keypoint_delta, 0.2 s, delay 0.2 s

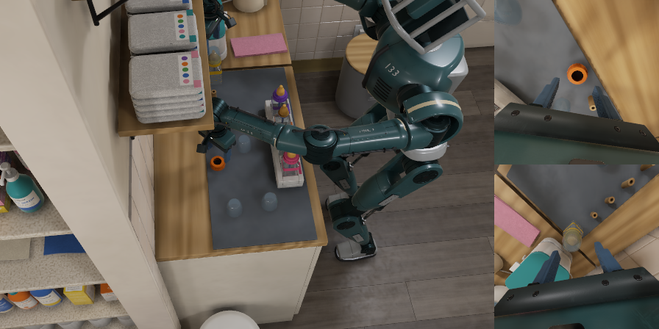R -101 1206 1199, 0 100 0, -41 0 -91, 66. L -72 1333 860, 1 100 0, -76 0 65, 64. Base. Camera 2290, 1 85 52, 100 -1 0

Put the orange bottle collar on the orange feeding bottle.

R500499500 L496507497497499497499500500 B500500500
